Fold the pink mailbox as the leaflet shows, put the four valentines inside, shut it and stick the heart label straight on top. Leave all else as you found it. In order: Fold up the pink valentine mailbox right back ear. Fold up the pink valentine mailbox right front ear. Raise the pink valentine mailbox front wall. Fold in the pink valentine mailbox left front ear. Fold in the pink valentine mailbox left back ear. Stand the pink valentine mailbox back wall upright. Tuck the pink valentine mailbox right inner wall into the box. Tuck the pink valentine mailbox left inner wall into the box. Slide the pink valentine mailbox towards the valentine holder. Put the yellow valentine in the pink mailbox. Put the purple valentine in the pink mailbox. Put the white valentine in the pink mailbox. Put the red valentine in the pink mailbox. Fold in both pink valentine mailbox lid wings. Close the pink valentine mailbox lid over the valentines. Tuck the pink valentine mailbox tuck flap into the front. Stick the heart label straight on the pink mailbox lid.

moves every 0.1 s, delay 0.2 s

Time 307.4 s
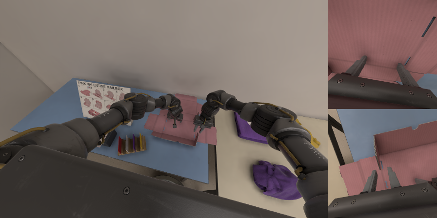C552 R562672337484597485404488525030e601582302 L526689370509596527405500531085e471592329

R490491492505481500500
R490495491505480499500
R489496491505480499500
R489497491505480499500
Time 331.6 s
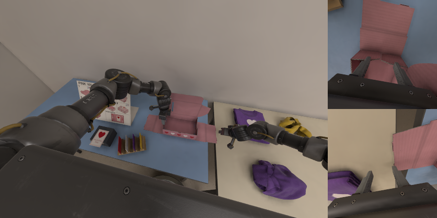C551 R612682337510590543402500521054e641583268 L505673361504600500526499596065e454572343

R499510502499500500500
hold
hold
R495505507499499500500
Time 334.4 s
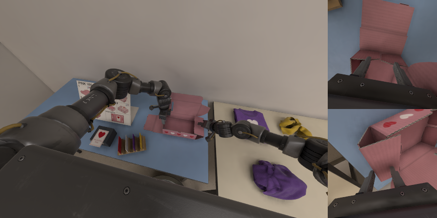C551 R570672349476578557411458520043e633591273 L505673361504600500526499597063e454572342

R484503505
R485502505
R487502505499500499500e490500510
R491508504498500494500e486500514
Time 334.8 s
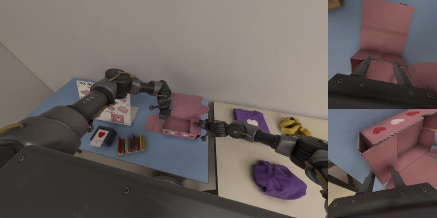C551 R564672350475578557411458519044e630593275 L505673361504600500526499597063e454572342

R491514504497499489500e481502518
R493518503496499486500e477504519
R495521503496500486497e475505519
R497520503496500486500
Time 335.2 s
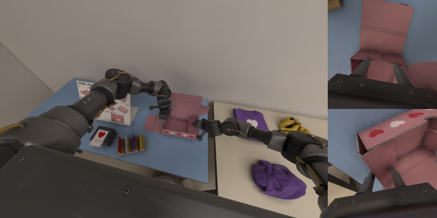C551 R561674351484582555407468520044e625593281 L504673362504600500526499597064e454572343

R498520502496499485500
R500522501495499484500
R502526501495499484500
R508526499495499488500
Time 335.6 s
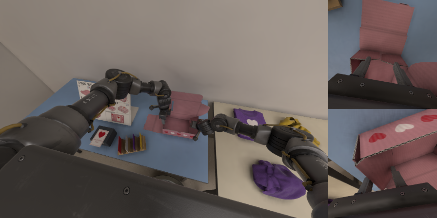C551 R560678352500585553403487522047e616594288 L505673362504600500526499597064e454572343

R513526498496499493490
R515526497496500495490
R516527497496500495490
R516526498495501494500
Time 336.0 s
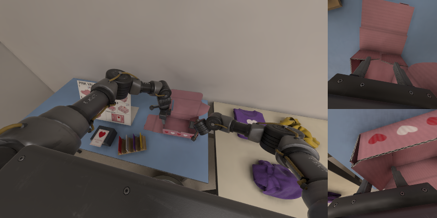C551 R560678352506585552402494521049e612595291 L506673362504600500526498597064e456572343

R515526498
R516526497
hold
hold
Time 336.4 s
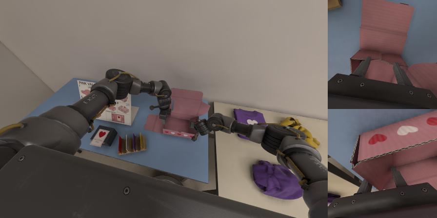C551 R561678352505585552402493521048e613595290 L506673362505600500526498597064e456572343

R516525497
hold
hold
R516524497495500493490
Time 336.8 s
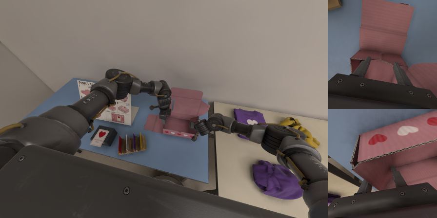C551 R561679352505585553402493521048e613596290 L506673362505600500526498597064e456572343

hold
hold
hold
hold
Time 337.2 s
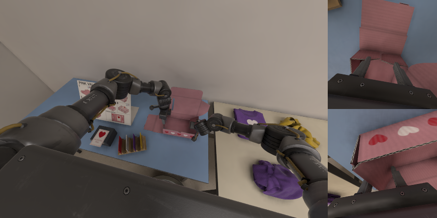C551 R561679352505585552402493521047e613596290 L506673362505600501526498597064e455572343

hold
hold
hold
hold
